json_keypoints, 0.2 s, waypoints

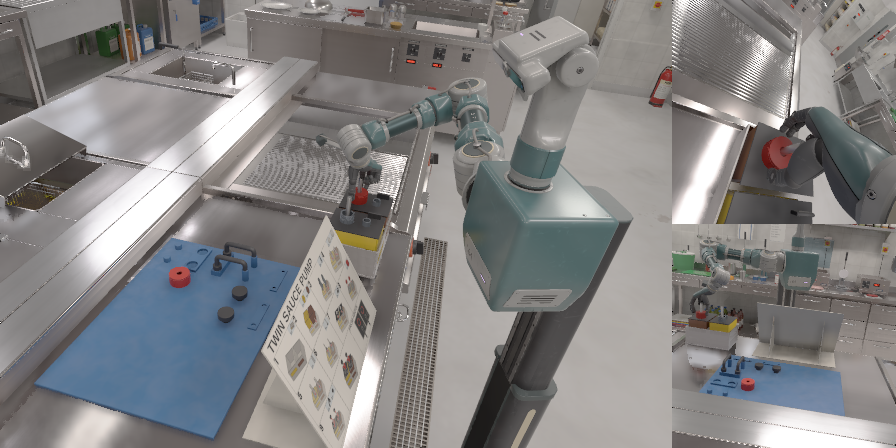R 237 -528 172, -1 0 -100, -54 -84 0, 61, tips 15 9 124, 24 85 125, 7 85 126, -10 40 66, -21 39 60. Base. Camera 475 683 892, -12 -82 -57, -99 10 8
{"arm": {"points": [237.2, -527.8, 292.3, 258.7, -493.6, 172.2, 214.6, -561.6, 172.3], "thumb": [15.3, 8.9, 124.4], "index": [23.9, 85.1, 125.2], "middle": [6.8, 84.9, 125.8], "ring": [-9.9, 40.1, 65.9], "little": [-21.4, 39.4, 59.8]}, "base": [0.0, 0.0, 0.000]}

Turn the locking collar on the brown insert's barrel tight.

{"arm": {"points": [235.8, -526.6, 293.3, 247.2, -487.7, 173.3, 223.0, -565.2, 173.3], "thumb": [15.7, 8.4, 124.5], "index": [23.8, 85.4, 125.3], "middle": [6.8, 84.8, 125.9], "ring": [-10.0, 40.0, 65.8], "little": [-21.2, 39.4, 60.0]}, "base": [-0.1, 0.1, 0.000]}
